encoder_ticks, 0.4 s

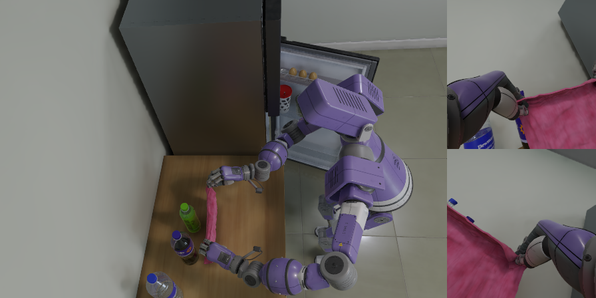R joints 65 2 -63 90 -47 -47 77, 602 164 1100, 84 30 -44, 42 15 90, 0, tips 14 39 125, 21 51 126, 9 54 127, -13 47 122. L joints -49 99 45 88 59 29 47, 579 411 1099, 69 -42 -59, -64 2 -77, 0, tips 16 -39 125, 22 -50 126, 4 -45 124, -13 -47 122. Torso joints 476. Camera 285 829 2410, 18 -53 -83, -98 -15 -12
2785,2076,1332,3071,1510,1508,2920,0,14,39,125,21,51,126,9,54,127,-13,47,122,1486,3169,2559,3044,2716,2381,2582,0,16,-39,125,22,-50,126,4,-45,124,-13,-47,122,476

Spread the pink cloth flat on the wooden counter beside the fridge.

2743,2126,1291,3206,1669,1416,2798,0,21,84,99,18,24,111,5,39,118,-13,47,122,1484,3063,2524,3137,2641,2376,2559,0,22,-82,99,17,-23,110,5,-34,117,-13,-48,122,476
